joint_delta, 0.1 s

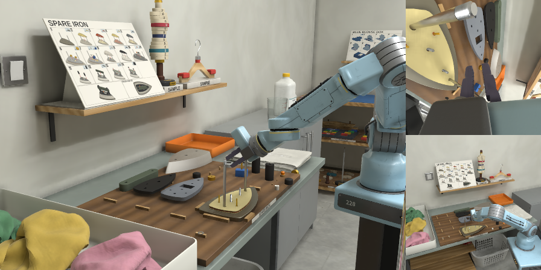R joints -27 51 -66 125 -18 -6 -7, 481 -287 152, 21 -76 -62, 17 -59 79, 15. Torso joints 526. Base. Camera 1424 517 513, -69 -69 -22, -70 71 0

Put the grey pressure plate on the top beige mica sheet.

R600414597455434575450500 B500500500
